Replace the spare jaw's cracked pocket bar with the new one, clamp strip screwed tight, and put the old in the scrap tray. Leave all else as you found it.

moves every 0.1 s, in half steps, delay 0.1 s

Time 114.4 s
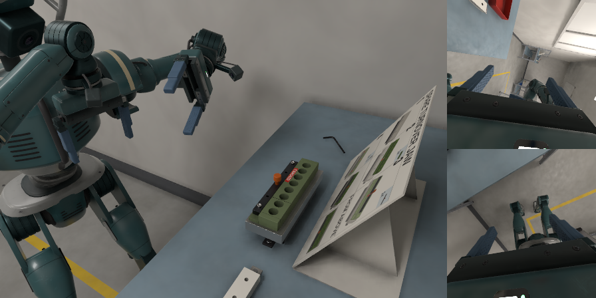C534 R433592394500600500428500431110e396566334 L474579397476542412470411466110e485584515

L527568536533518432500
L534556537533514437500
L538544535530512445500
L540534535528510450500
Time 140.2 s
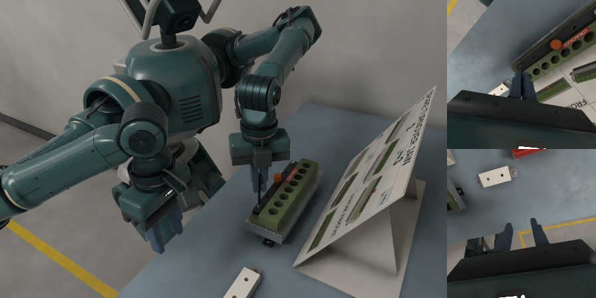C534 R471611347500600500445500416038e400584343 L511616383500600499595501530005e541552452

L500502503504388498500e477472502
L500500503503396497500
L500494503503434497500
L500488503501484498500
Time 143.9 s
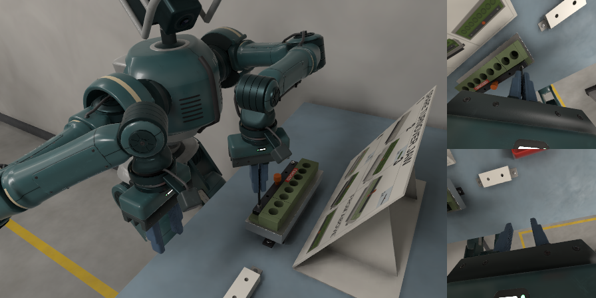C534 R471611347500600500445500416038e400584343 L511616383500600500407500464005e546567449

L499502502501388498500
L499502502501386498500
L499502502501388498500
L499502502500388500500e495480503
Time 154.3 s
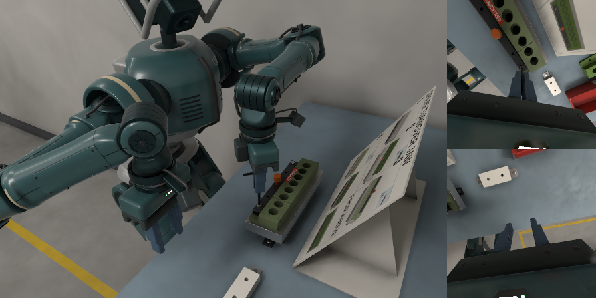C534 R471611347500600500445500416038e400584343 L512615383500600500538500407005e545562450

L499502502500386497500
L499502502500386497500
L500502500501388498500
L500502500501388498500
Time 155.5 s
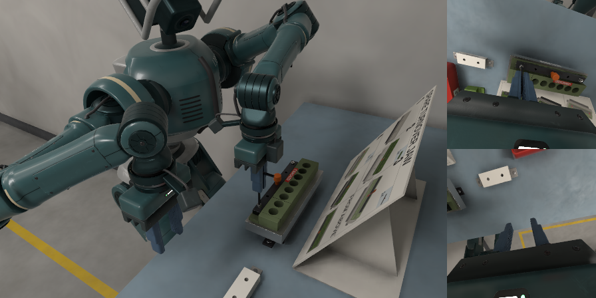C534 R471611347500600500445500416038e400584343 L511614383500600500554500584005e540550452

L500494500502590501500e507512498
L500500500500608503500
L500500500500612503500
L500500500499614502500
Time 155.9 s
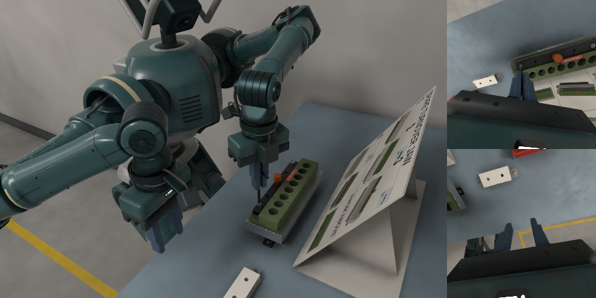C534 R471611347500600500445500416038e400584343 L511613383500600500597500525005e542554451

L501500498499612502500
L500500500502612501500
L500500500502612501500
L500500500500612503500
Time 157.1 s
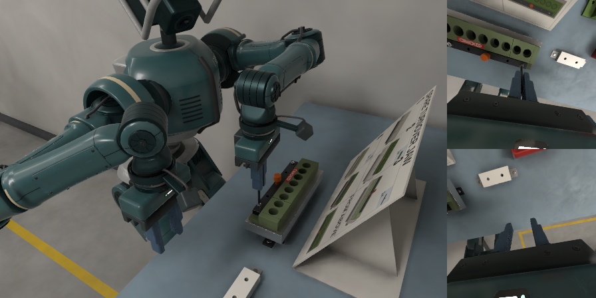C534 R471611347500600500445500416038e400584343 L511613383500600500434500425005e546566449

L500500500502612501500
L500500500500612500500
L500500500500606503500
L500500500502566501500
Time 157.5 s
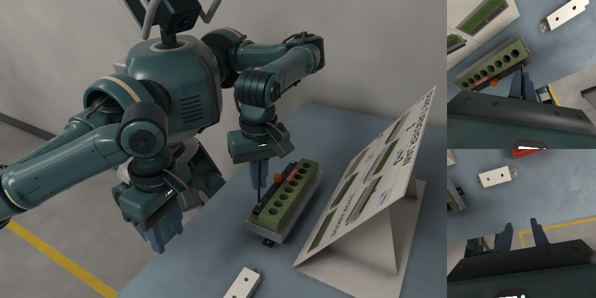C534 R471611347500600500445500416038e400584343 L512613383500600500400500503005e546569449

L500500500500524500500
hold
hold
L500508500
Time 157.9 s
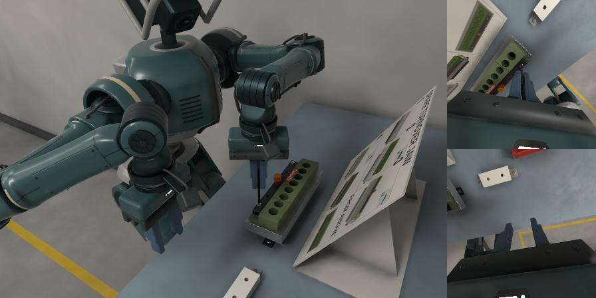C534 R471611347500600500445500416038e400584343 L511613383500600500400500508005e546569449

L500514500500492500500
L500510500500454500500
L500504500501412498500
L500500500500392497500
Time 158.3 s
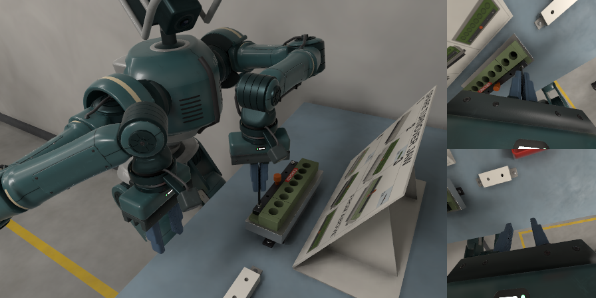C534 R471611347500600500445500416038e400584343 L512615383500600500404500474005e546569449

L500500500500388497500
L500500500498386499500
L500500500498388499500e499482504
L500500500498388499500
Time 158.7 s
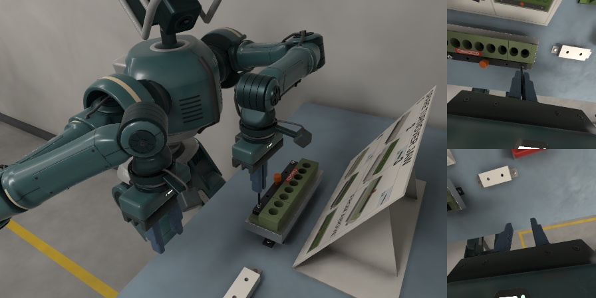C534 R471611347500600500445500416038e400584343 L511615383500600500455500410005e546566449

L500502500500386500500
L500502500501386498500
L500500500500388497500
L499500502500388497500
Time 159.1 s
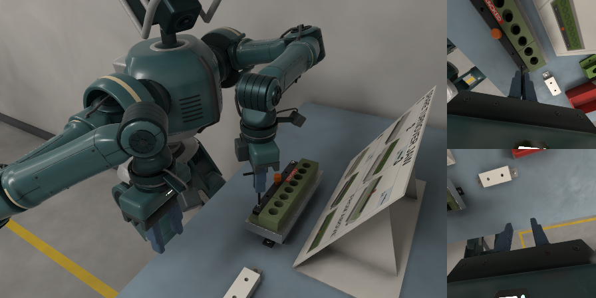C534 R471611347500600500445500416038e400584343 L511615383500600500538500407005e545563450

L500500500498386499500
L500500500500386500500e492478504
L500500500501388498500
L500500500500388497500
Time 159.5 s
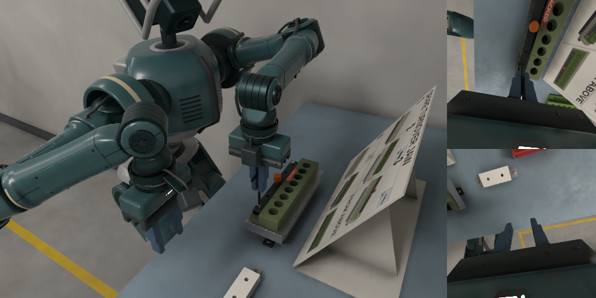C534 R471611347500600500445500416038e400584343 L511615383500600500597500478005e544558451

L500500500500388497500
L502500501500388497500
L500500500501386498500
L502500501500386497500
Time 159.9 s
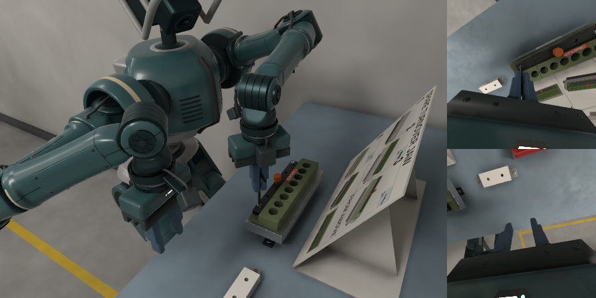C534 R471611347500600500445500416038e400584343 L511615383500600500581500558005e542554451

L502500501500396497500
L502494501501436498500
L500486500501484498500
L500486500500542500500
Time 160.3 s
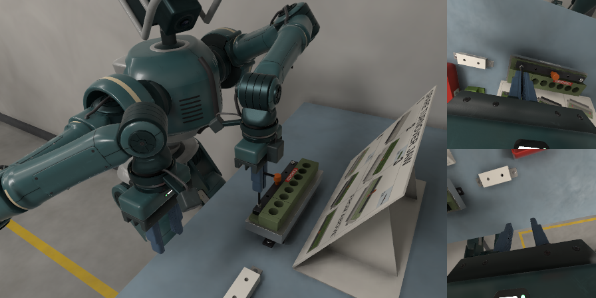C534 R471611347500600500445500416038e400584343 L512614383500600500554500584005e540551452

L500494500499590502500
L500500500500610503500
L500502500502612501500
L500500500500612500500
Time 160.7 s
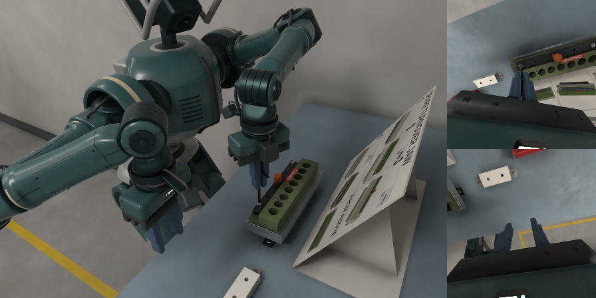C534 R471611347500600500445500416038e400584343 L512613383500600500597500525005e542555451

L500500500499614502500e507512498
L500500500500614503500
L500500500500612503500
L500500500502612501500
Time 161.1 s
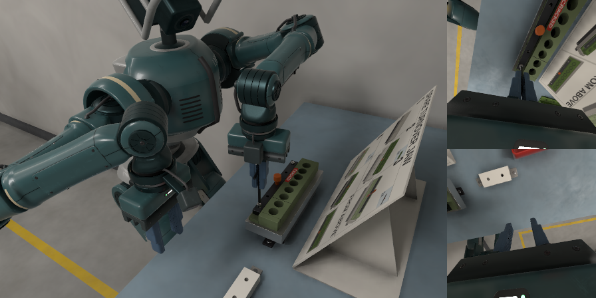C534 R471611347500600500445500416038e400584343 L511613383500600500583500444005e544559451

L500500500502612501500
L498500499500614503500
L498500499500614503500
L500500500500612500500
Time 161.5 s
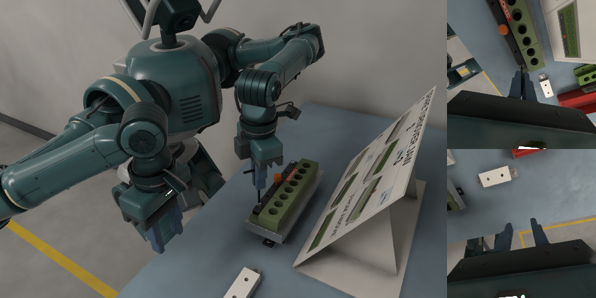C534 R471611347500600500445500416038e400584343 L512613383500600500513500401005e545563450

L500500500499612502500
L499502502500614503500
L500500500502614501500
L500500500502612501500
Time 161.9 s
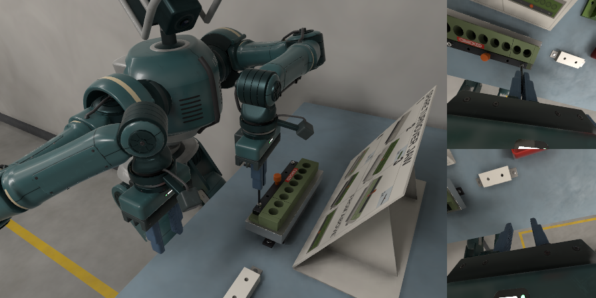C534 R471611347500600500445500416038e400584343 L511613383500600500434500425005e546566449

L500500500502612501500
L500500500500614503500
L500500500499604502500
L500500500500564500500
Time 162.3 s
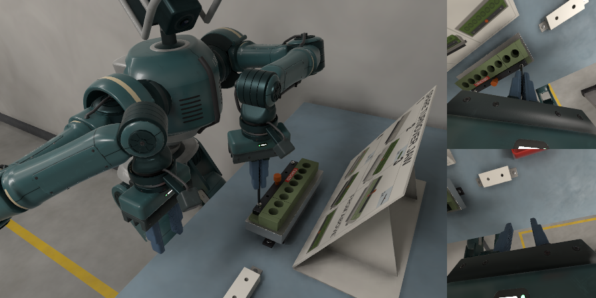C534 R471611347500600500445500416038e400584343 L511613383500600500400500504005e546569449

hold
L500500500500504500500
hold
hold
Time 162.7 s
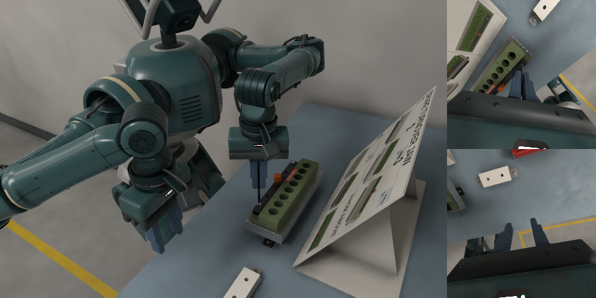C534 R471611347500600500445500416038e400584343 L511613383500600500400500508005e546569449

L500508500
L501514498500492500500
L501510498500452500500
L500504500501410498500
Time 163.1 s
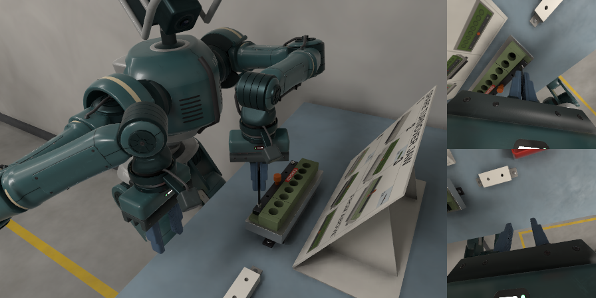C534 R471611347500600500445500416038e400584343 L512615383500600500400500493005e546570449

L500500500500390497500
L500500500500388497500e497482503
L500500500498388499500
L500500500498386499500
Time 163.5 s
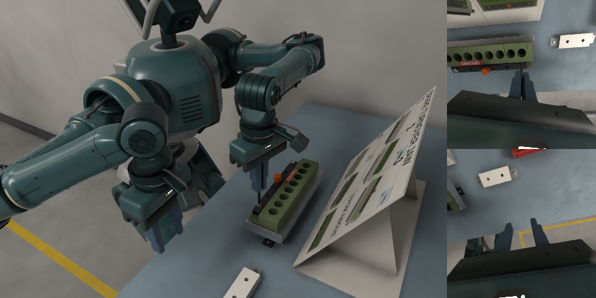C534 R471611347500600500445500416038e400584343 L512615383500600500446500416005e546567449

L500500500500388497500
L500500500500388497500
L500500500500386497500
L500500500498386499500
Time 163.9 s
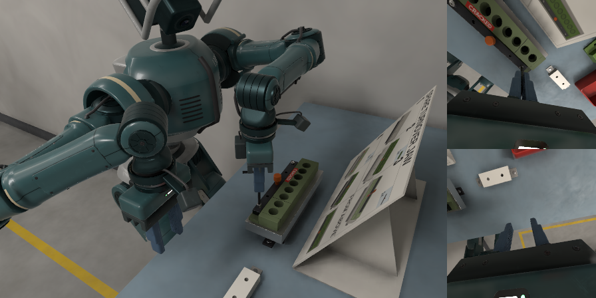C534 R471611347500600500445500416038e400584343 L511615383500600500528500404005e545564450

L500500500498388499500
L500500500498388499500
L500500500501388498500
L500500500501388498500e492478504
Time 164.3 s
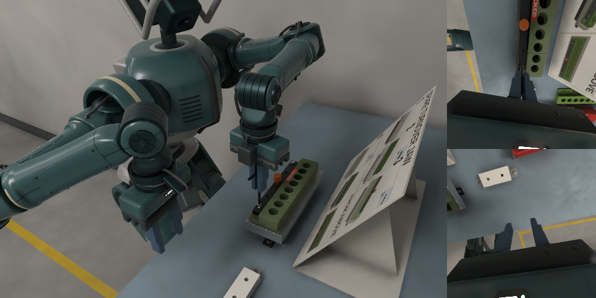C534 R471611347500600500445500416038e400584343 L512615383500600500585500448005e545561450

L500500500500388497500
L500500500500388497500
L500500500500386497500
L500500500500388497500
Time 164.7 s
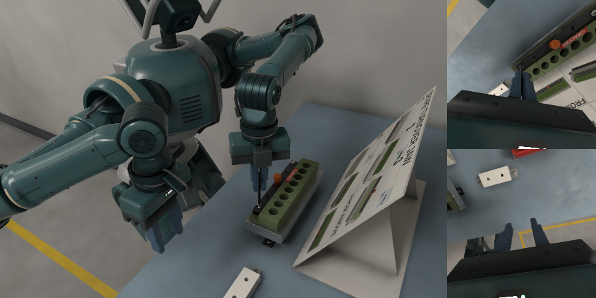C534 R471611347500600500445500416038e400584343 L511615383500600500596500530005e543556451

L502500501500386497500
L502500501500394497500
L502492501501434498500
L500486500500484500500
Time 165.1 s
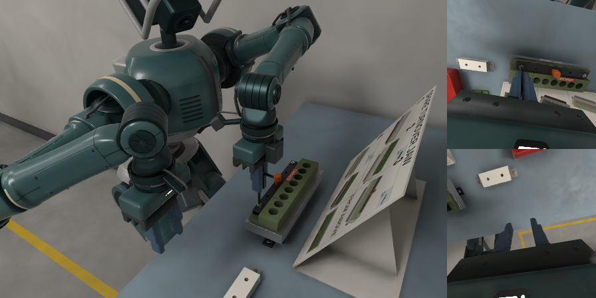C534 R471611347500600500445500416038e400584343 L511614383500600500554500584005e541552452

L500488500500544500500
L500496500500590500500
L500500500500608503500
L500500500500612503500e508516496
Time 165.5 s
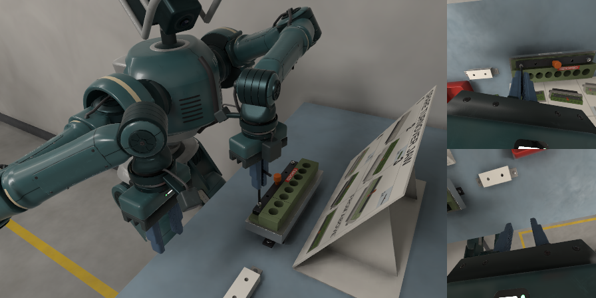C534 R471611347500600500445500416038e400584343 L511613383500600500589500545005e542555451

L500500500499612502500
L500500500499614502500
L500500500502612501500
L500500500502612501500
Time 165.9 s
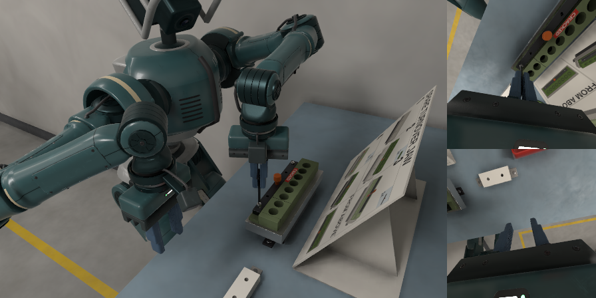C534 R471611347500600500445500416038e400584343 L512613383500600500593500463005e544559451

L498500499500614503500
L500500500500612503500
L500500500499612502500
L500500500500614500500
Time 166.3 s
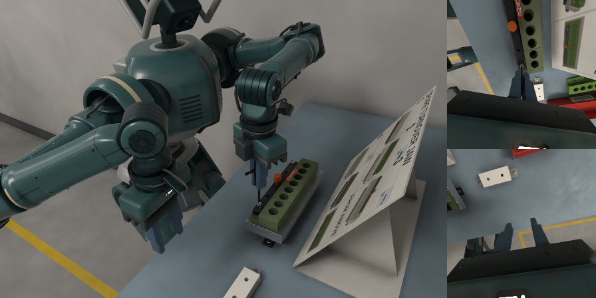C534 R471611347500600500445500416038e400584343 L512613383500600500533500406005e545563450

L500500500502612501500
L500500500502614501500
L500500500500612503500
L500500500500614503500
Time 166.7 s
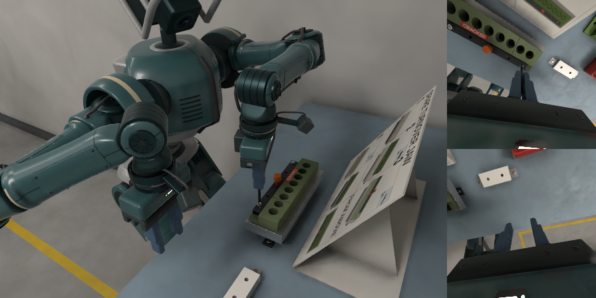C534 R471611347500600500445500416038e400584343 L511613383500600500451500413005e546566449

L500500500500612500500
L500500500500612500500
L500500500502612501500
L500500500500606503500
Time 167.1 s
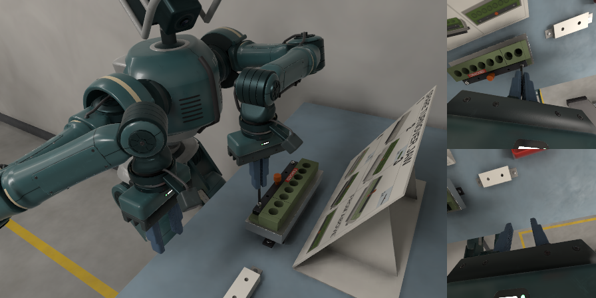C534 R471611347500600500445500416038e400584343 L512613383500600500402500478005e546569449

L498500499500566503500
L500500500500524500500
hold
hold
